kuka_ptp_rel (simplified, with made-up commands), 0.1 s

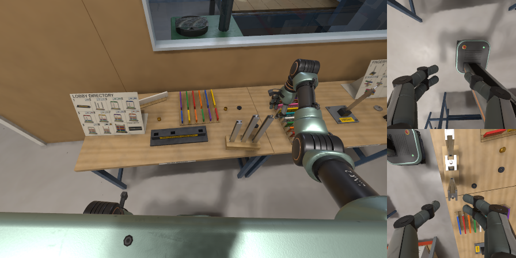R joints 47 17 55 12 -103 -9, 623 -394 360, 0 0 -100, 100 -2 0, 43, tips 0 -31 146, 12 29 147, -12 29 147. L joints -52 4 139 1 -87 91, 151 252 241, 0 3 -100, -4 -100 -3, 49, tips 0 34 146, 12 -32 146, -12 -32 146. Torso joints 923. Base. Camera 124 1 942, 55 1 -83, 2 -100 0

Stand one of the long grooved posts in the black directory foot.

R: PTP_REL {A1 0.17, A2 -0.09, A3 -0.33, A4 -0.13, A5 0.13, A6 -0.03}
L: PTP_REL {A1 0.20, A2 0.17, A3 -0.09, A4 0.14, A5 -0.15, A6 0.12}
L: GRIP(49.6)
SET_base({forward -0.4, left 0.1, turn_left 0.00})
